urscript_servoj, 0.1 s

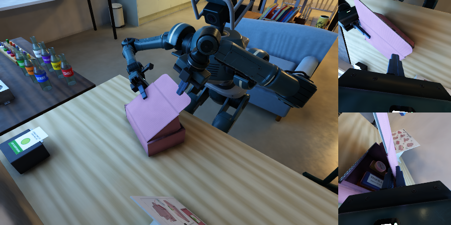R joints 61 59 -69 123 -84 11 -79, 456 -43 128, 42 90 -11, 51 -13 85, 9. L joints 117 44 -82 100 -63 92 -111, 431 130 243, 13 -32 -94, -9 94 -33, 0. Torso joints 194. Base. Camera 870 500 671, -53 -51 -68, -71 71 2
servoj([1.0726, 1.0256, -1.2057, 2.1522, -1.4698, 0.1995, -1.3802]) # right
rq_move(235) # right
servoj([2.0358, 0.7720, -1.4278, 1.7477, -1.1023, 1.6005, -1.9319]) # left
rq_move(255) # left
set_torso([0.194])
set_base([0.000, 0.000, 0.0000])

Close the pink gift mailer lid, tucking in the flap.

servoj([1.0645, 1.0264, -1.2014, 2.1519, -1.4586, 0.1934, -1.3894]) # right
rq_move(255) # right
servoj([2.0503, 0.6436, -1.4173, 1.7844, -1.1926, 1.5991, -2.0388]) # left
